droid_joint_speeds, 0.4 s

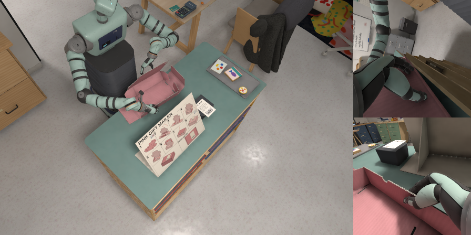R joints 71 44 -41 76 102 -64 62, 658 -79 870, -23 69 -69, 97 14 -19, 0, tips 14 32 104, 17 43 105, 3 41 105. L joints 60 40 -29 125 102 -100 -2, 453 40 905, 39 -7 -92, 19 98 1, 59, tips 12 -4 105, 18 -75 105, 3 -76 106. Torso joints 153. Base. Camera 1256 -579 2239, -30 35 -89, 70 72 5

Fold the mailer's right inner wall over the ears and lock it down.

[0.01, 0.00, 0.00, 0.00, 0.00, -0.01, 0.01, 1.00, 0.000, 0.000, 0.000, 0.000, 0.000, 0.000, 0.000, 0.000, 0.000, -0.58, 0.41, 0.45, 0.47, 0.13, 0.12, -0.28, 0.27, 0.000, 0.000, 0.000, 0.000, 0.000, 0.000, 0.000, 0.000, 0.000, -0.002, 0.000, 0.000, 0.000]
